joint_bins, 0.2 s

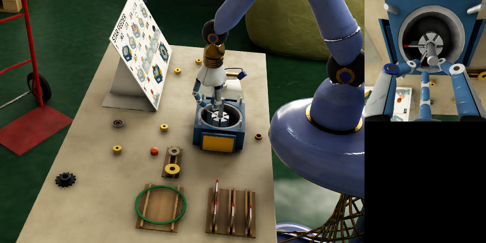R joints 6 26 5 124 -8 31 -67, 430 -16 101, -1 -3 -100, 31 95 -3, 22, tips 0 -19 146, 16 9 147, -16 9 146. Torso joints 589. Base. Camera 167 1191 980, 22 -76 -61, -95 -31 4

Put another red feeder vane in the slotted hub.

114 121 129 123 131 140 147 41 128 128 128 128 128 128 128 128 128 128 128 128 128
